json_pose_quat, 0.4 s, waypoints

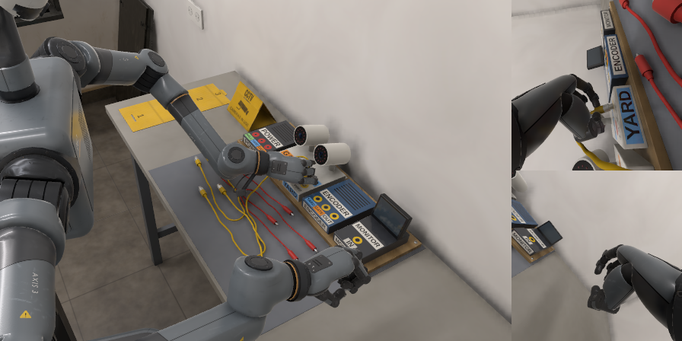R 559 -339 210, 56 -14 -82, 80 36 49, 12, tips 17 27 108, 26 66 109, 6 44 75, -13 40 67. L 657 116 74, 79 39 -47, -55 79 -27, 1, tips 18 -33 107, 25 -56 109, 6 -45 63, -14 -43 56. Base. Camera 251 -788 927, 21 73 -65, 97 -26 1
{"right": {"position": [0.559, -0.339, 0.210], "rotation": [0.282, 0.556, 0.774, 0.113], "gripper": 0.012, "thumb": [0.017, 0.027, 0.108], "index": [0.026, 0.066, 0.109], "middle": [0.006, 0.044, 0.075], "ring": [-0.013, 0.040, 0.067]}, "left": {"position": [0.657, 0.116, 0.074], "rotation": [0.512, -0.323, 0.795, 0.039], "gripper": 0.001, "thumb": [0.018, -0.033, 0.107], "index": [0.025, -0.056, 0.109], "middle": [0.006, -0.045, 0.063], "ring": [-0.014, -0.043, 0.056]}, "base": [0.000, 0.000, 0.000]}

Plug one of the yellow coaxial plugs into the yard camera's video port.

{"right": {"thumb": [0.018, 0.027, 0.108], "middle": [0.006, 0.044, 0.076], "ring": [-0.013, 0.040, 0.068]}, "left": {"position": [0.656, 0.114, 0.073], "rotation": [0.511, -0.323, 0.795, 0.039], "gripper": 0.000, "thumb": [0.019, -0.040, 0.104], "index": [0.024, -0.049, 0.105], "ring": [-0.013, -0.042, 0.057]}}
